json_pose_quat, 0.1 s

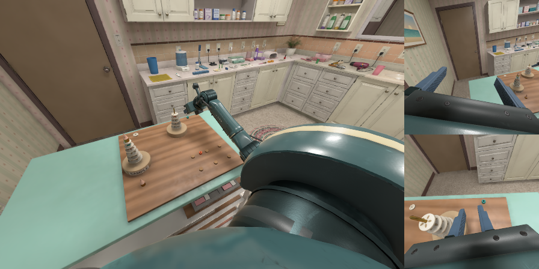R 634 -459 978, 77 -3 -64, -4 -100 0, 28. L 338 367 1315, 93 -35 -7, -35 -86 -38, 110. Base. Head -43 40. Camera 91 -58 1362, 56 -52 -64, -68 -73 0
{"right": {"position": [0.634, -0.459, 0.978], "rotation": [0.009, 0.905, -0.017, 0.425], "gripper": 0.028}, "left": {"position": [0.338, 0.367, 1.315], "rotation": [0.009, -0.680, 0.268, -0.682], "gripper": 0.110}, "base": [0.000, 0.000, 0.000], "head": [-0.752, 0.698]}

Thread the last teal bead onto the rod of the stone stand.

{"right": {"position": [0.663, -0.480, 0.949], "rotation": [0.022, 0.897, -0.038, 0.439]}}
